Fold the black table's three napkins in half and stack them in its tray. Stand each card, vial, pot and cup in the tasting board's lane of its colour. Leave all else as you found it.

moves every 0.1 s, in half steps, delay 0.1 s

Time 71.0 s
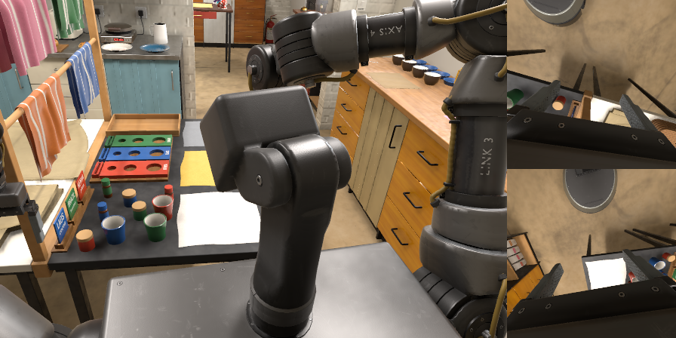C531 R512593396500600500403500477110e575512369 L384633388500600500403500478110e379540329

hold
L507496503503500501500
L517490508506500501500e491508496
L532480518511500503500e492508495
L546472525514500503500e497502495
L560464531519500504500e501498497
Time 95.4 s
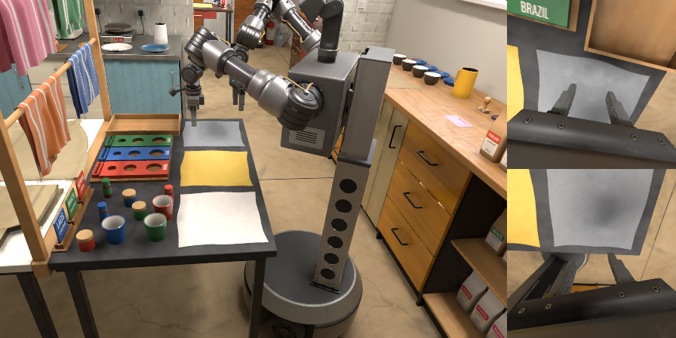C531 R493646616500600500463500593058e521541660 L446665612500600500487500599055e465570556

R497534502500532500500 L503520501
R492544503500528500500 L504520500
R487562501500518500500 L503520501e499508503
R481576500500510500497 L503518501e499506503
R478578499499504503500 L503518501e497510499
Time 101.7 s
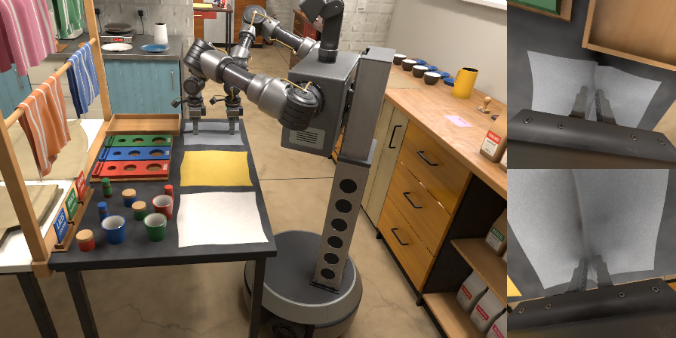C531 R487677617499600500487500599016e505566659 L448677612499600500487500599017e463580557

L500506500
hold
R498506501499500498497 L500506500502500499496
R498504501499500498497
hold
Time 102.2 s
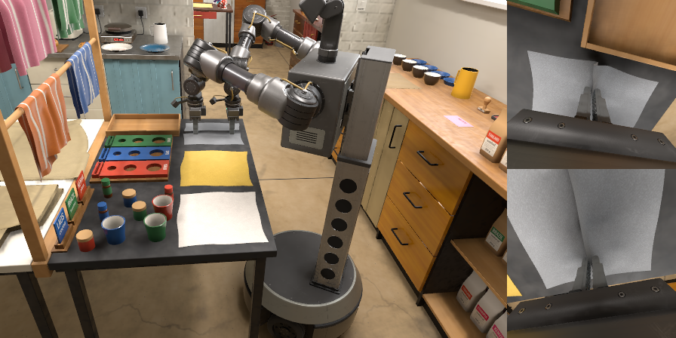C531 R487677617500600500487500599006e505566659 L448677612499600501487499599006e462580557

R500506500
hold
hold
hold
hold
L500508500
hold
L499506498
hold
hold
R500504500
hold
R500506500
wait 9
R500504500
hold
R500506500
hold
hold
hold
hold
L500508500
hold
L499506498
hold
hold
hold
hold
R500504500
hold
R500506500
hold
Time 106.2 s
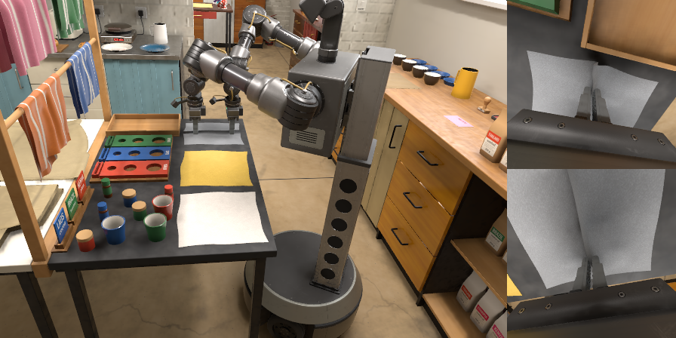C531 R487677617500600500487500599006e505566659 L448677612500600501487499599006e462580557

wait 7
R500504500500500500495 L500508500499500498495
hold
R500506500 L499506498
L501506497
hold
hold
hold
hold
L501508497
hold
hold
R500498500 L501500497
R498490501 L501492497
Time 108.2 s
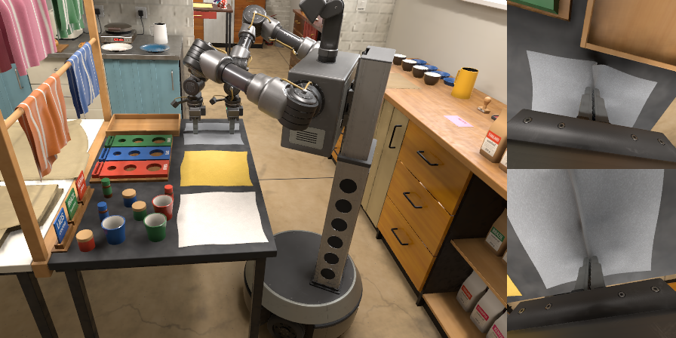C531 R487677617500600500487500599001e505566659 L448677612500600501486499599002e462580557

R498476501 L499478498
R500464500 L499464498
R503456501 L501454497
R503452501502500499500 L502452499498502501500
R500452500 L500452500
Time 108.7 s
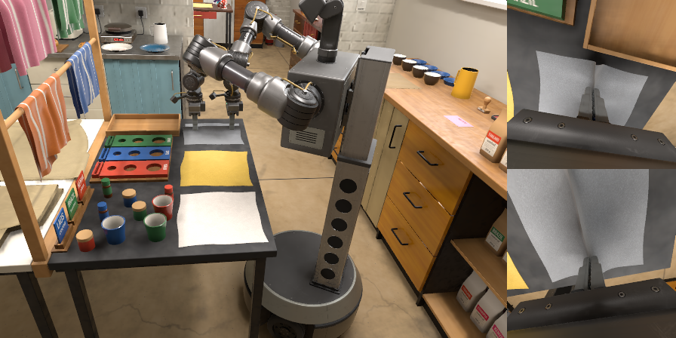C531 R487670617500600500487500599001e508561660 L447670612500600500487500599002e463576556

R498452501 L500452500
R498452501 L497452499
R496454500e520462495 L496454498501500502500
R493458500504500502500e519464488 L493456500504500502500
R488460500505500504500e515468486 L488460500505500504500
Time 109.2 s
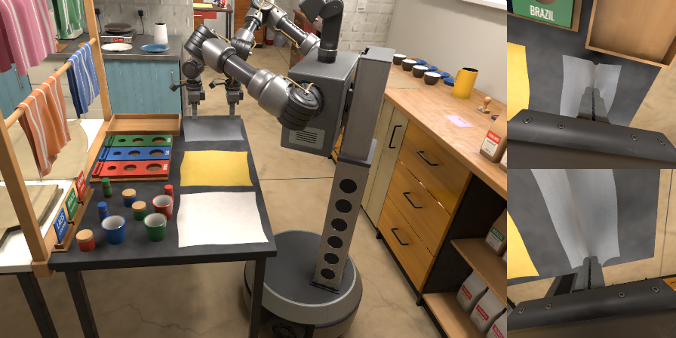C531 R486658617500600500487500599001e513552660 L447658612500600500487500599002e465568554

R484462501508502505500 L484462501506500506500
R479464504509502506500 L480466503507500507500
R474468504510502508500 L474468504510502508500
R472472504511500510500 L472470504512502509500
R469474503512500511500 L467472504514502510500
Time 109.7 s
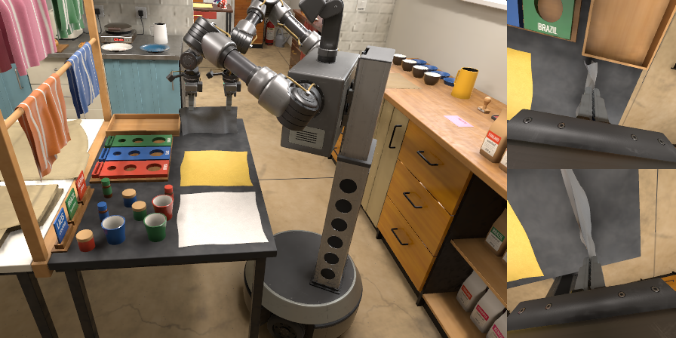C531 R482648618495600507488493599001e516544656 L443649612494600506488494599002e465562550

R467474504515502512500 L467474504514500510500
R465472505515502512500 L465474505515500512500
R465474505514502510500 L464474503513500513500
R470478505512500511500 L469476503512502511500
R473480503511500510500 L473480503511502510500
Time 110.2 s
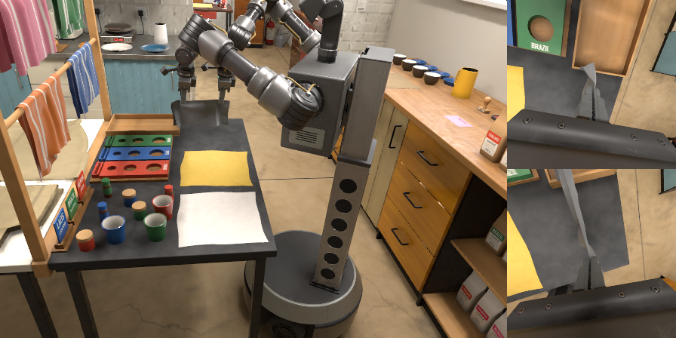C531 R473641619486597518490481598001e516540647 L434642613485597517490481598002e462558543

R482486502509500506500 L480486503507500507500
R489490502505502504500 L488490503505500504500
R494496501 L494494501
R498498501501500502500
L500500500501500502500
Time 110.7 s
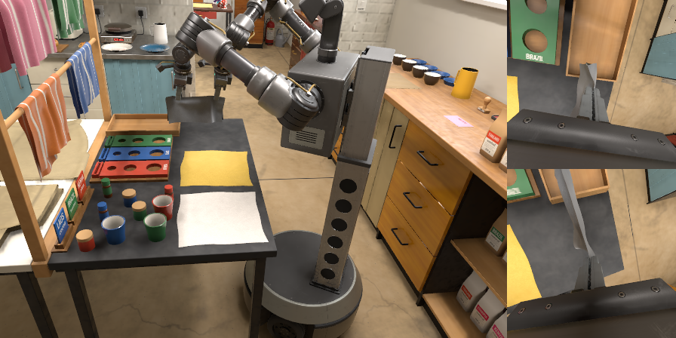C531 R469638619480595524492475596001e516538643 L430638614480595523492475597002e461557540

hold
hold
hold
hold
hold
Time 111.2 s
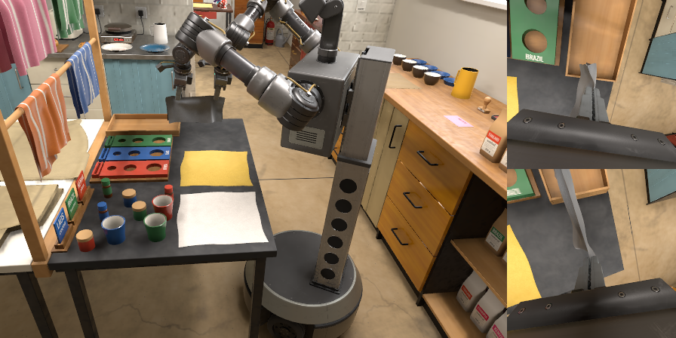C531 R469638619480595524492474596001e516538642 L430638614480595523492475596002e461557539

hold
hold
hold
hold
hold
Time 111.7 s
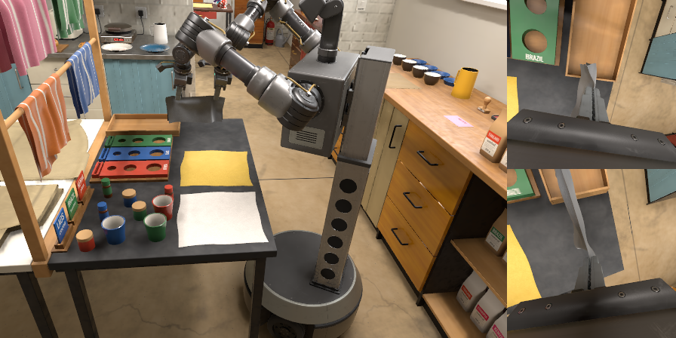C531 R469638619480595524492474596001e516538642 L430638614480595523492475596002e461557539

hold
B502500500
B510500500
B523500500
B537500500
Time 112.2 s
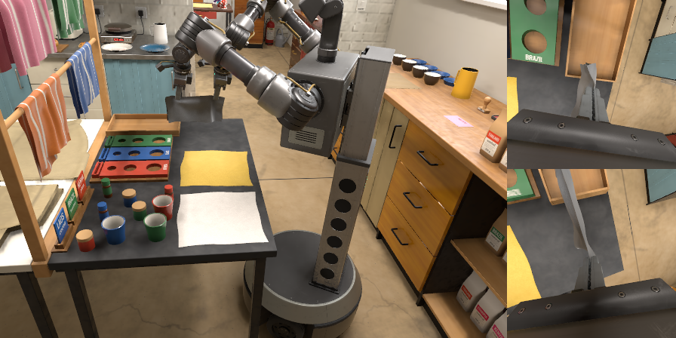C531 R468638620480595524492474596001e515538643 L429638614479595523492475596002e460557540

B549500500
B557500500
B560500499
B561500499
B557500500
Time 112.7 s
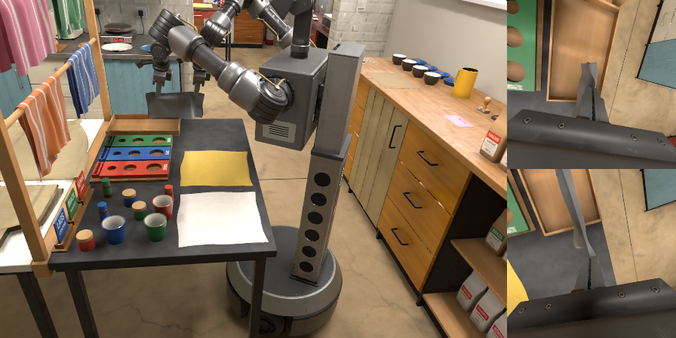C531 R443638629480595524492474596001e491538652 L404639624480595523492475596002e436557549

B549500500
B539500500
B526500500
hold
hold
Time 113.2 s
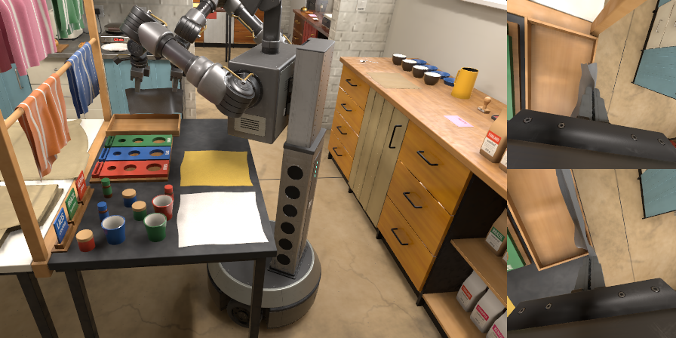C531 R421639639481595524492474596001e469538661 L382639633480595523492475596002e414557558

hold
hold
hold
hold
hold
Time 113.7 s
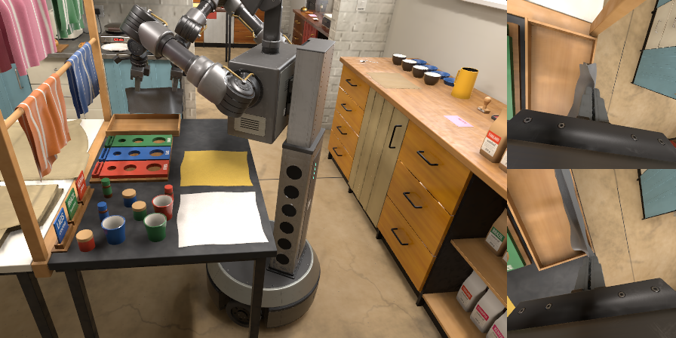C531 R422638638480595524492474596001e469538661 L383638633480595523492475596002e414557558

hold
hold
hold
hold
hold
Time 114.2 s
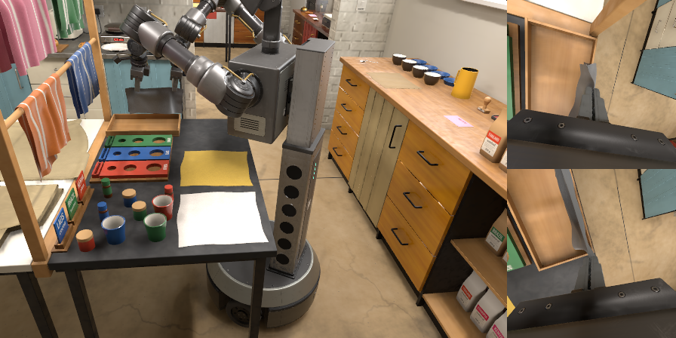C531 R422638638480595524492474596001e469538661 L383638633480595523492475596002e414557558

hold
hold
hold
L500500500
hold
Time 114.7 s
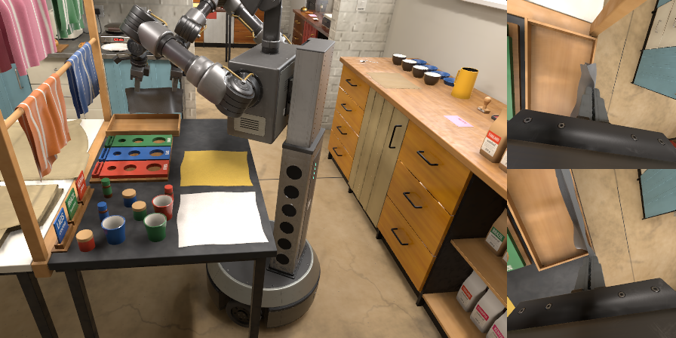C531 R422638638480595524492474596001e469538661 L383638633480595523492475596002e414557558

hold
hold
hold
hold
hold
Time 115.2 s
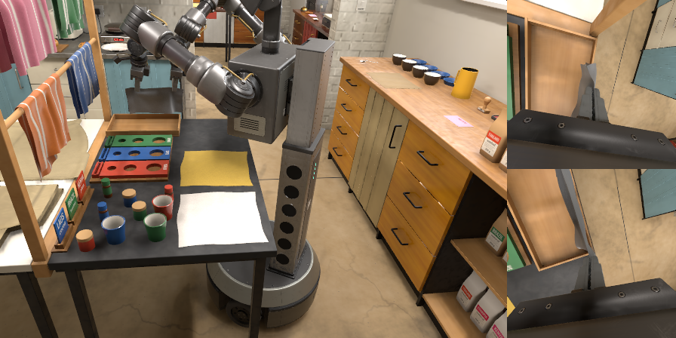C531 R422638638480595524492474596001e469538661 L383638633480595523492475596002e414557558

hold
hold
hold
hold
hold
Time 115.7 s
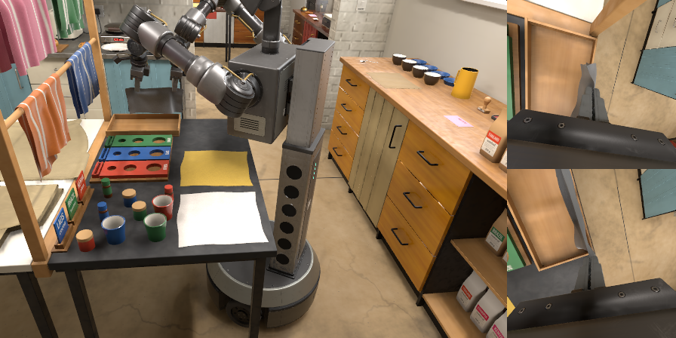C531 R422638638480595524492474596001e469538661 L383638633480595523492475596002e414557558

hold
hold
hold
R496500505 L496500505
R493500511 L493500511
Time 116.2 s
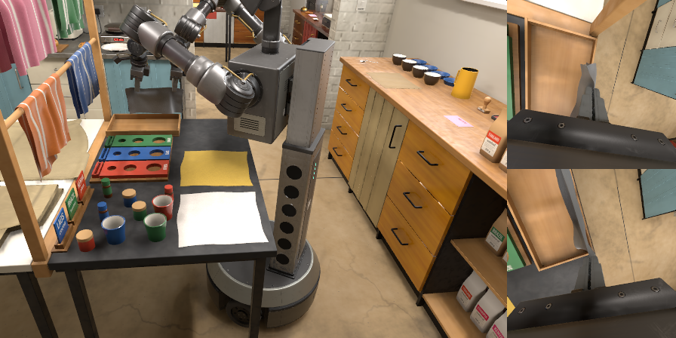C531 R422638638480595524492474596001e469538661 L383638633480595523492475596002e414557558

R488500519 L487502520
R483502525499500503500 L483502525499500503500
R480502532 L479502530
R479502534499500503500 L478502533500500504500
R476502534499500503500 L477502535
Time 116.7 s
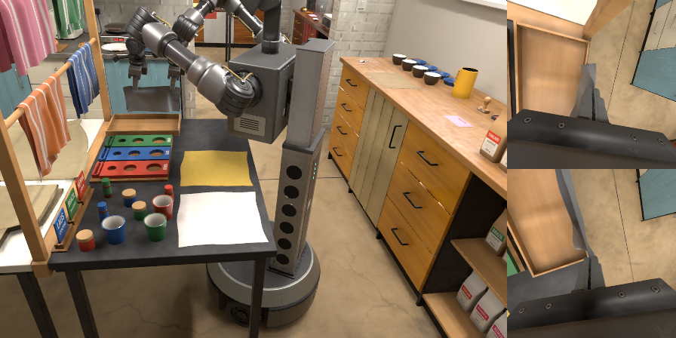C531 R418639644479595523492474596001e469539665 L379639639479595523492475597002e416559564

R476502534 L476502536
R479506530499500503500 L477504531501500502500
R481510526 L479510527
R487520517501500502500 L484518519500500504500
R491528508501500502500 L490528511
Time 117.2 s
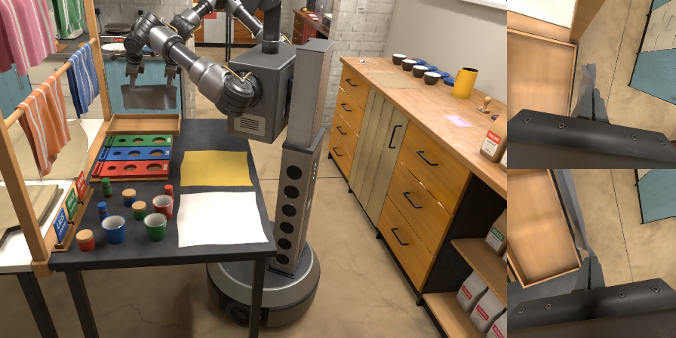C531 R412640652478595523493475597001e469542670 L373640646478595523493475596002e420565575

R493532497 L492534498
R495532489 L494532490
R498526478 L496526479
R500518467 L500518469
R502512461e487504468 L500512462
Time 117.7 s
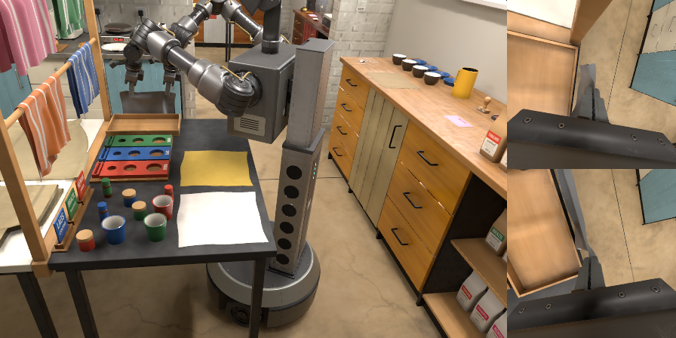C531 R411648650477595523493475597001e464547669 L372648645476594523493475596002e417570574

R501510460 L500510458
R501510460 L500510458
R501512460 L499512461
R500514462 L500516462
R501518464 L501518464
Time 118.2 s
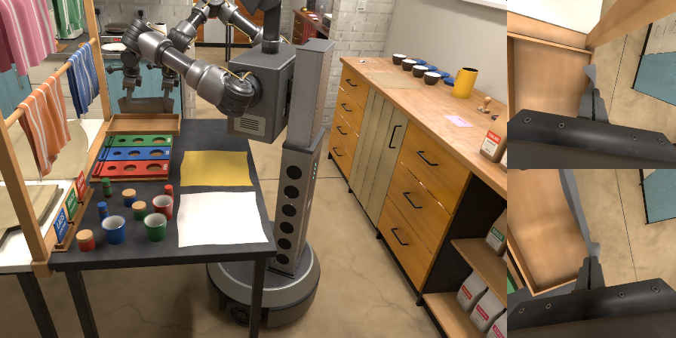C531 R411651639477595523493475596001e461549661 L372651634476594523493474596002e412568564

R504520465 L501520464
R504522465 L502524466
R503524467 L502524466e488502472
R504526469 L503524467
R504522472 L501522471
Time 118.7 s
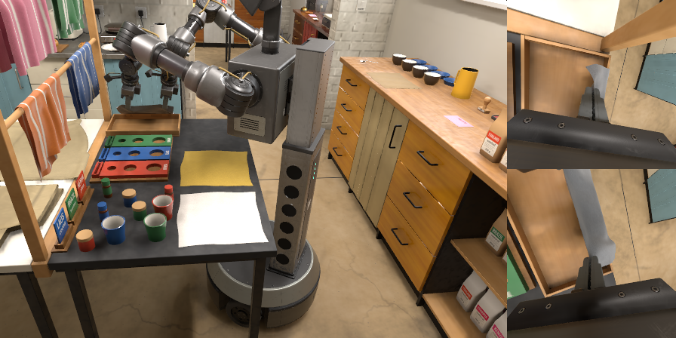C531 R411657631477595523493475596001e457553654 L372657626476594523493474596002e408569555

R503518475 L503520475
R503512482e490520495 L500514481
R503508489e490520504 L502508487
Re494514506
R502502499 L500502500
